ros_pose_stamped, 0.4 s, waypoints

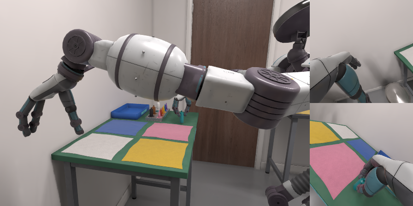R 684 -192 71, 0 0 -100, 96 27 0, 18, tips 21 40 153, 30 78 155, 6 78 154. L 954 610 216, 0 0 -100, -98 -20 0, 119, tips 21 13 152, 30 -130 154, 6 -130 154. Base. Camera 535 1078 413, 25 -95 -21, -97 -25 0
right_pose: {position: {x: 0.6844, y: -0.1922, z: 0.0712}, orientation: {x: -0.605, y: -0.796, z: -0.001, w: 0.003}}
right_gripper: {position: 0.0176}
right_thumb: {thumb_x: 0.0212, thumb_y: 0.0400, thumb_z: 0.1535}
right_index: {index_x: 0.0301, index_y: 0.0783, index_z: 0.1549}
right_middle: {middle_x: 0.0059, middle_y: 0.0778, middle_z: 0.1540}
left_pose: {position: {x: 0.9545, y: 0.6097, z: 0.2155}, orientation: {x: 0.774, y: -0.633, z: -0.002, w: 0.000}}
left_gripper: {position: 0.1190}
left_thumb: {thumb_x: 0.0214, thumb_y: 0.0135, thumb_z: 0.1519}
left_index: {index_x: 0.0299, index_y: -0.1296, index_z: 0.1536}
left_middle: {middle_x: 0.0058, middle_y: -0.1301, middle_z: 0.1545}
base: {forward: 0.0000, left: 0.0000, turn_left: 0.000}

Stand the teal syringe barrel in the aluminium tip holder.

right_pose: {position: {x: 0.6842, y: -0.1924, z: 0.1101}, orientation: {x: -0.605, y: -0.796, z: 0.000, w: 0.003}}
right_gripper: {position: 0.0031}
right_thumb: {thumb_x: 0.0220, thumb_y: 0.0487, thumb_z: 0.1516}
right_index: {index_x: 0.0298, index_y: 0.0708, index_z: 0.1530}
right_middle: {middle_x: 0.0060, middle_y: 0.0759, middle_z: 0.1533}
left_pose: {position: {x: 0.9543, y: 0.6097, z: 0.2157}, orientation: {x: 0.774, y: -0.633, z: -0.001, w: 0.000}}
base: {forward: -0.0001, left: -0.0001, turn_left: 0.000}
